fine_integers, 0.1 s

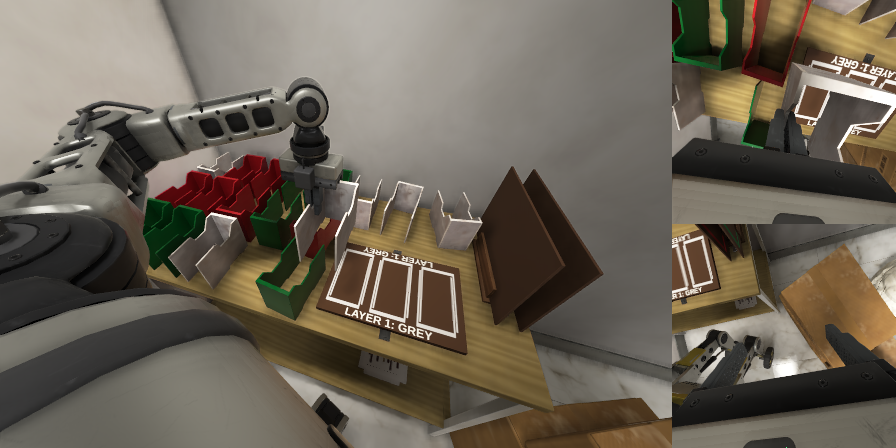R 267 -363 289, 37 14 -92, 36 -93 0, 110. L 378 323 212, 0 1 -100, 34 -94 -1, 3. Base. Head 38 43. Camera 105 51 521, 58 45 -68, 62 -79 0
26684,-36251,28893,-29590,-5464,-6032,11000,37791,32336,21237,-30877,-5482,33,331,0,0,0,6644,7511

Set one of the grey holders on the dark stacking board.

26670,-36263,28868,-29583,-5464,-6027,11000,40543,28658,19237,-30932,-5468,-36,2,2,3,3,6640,7511
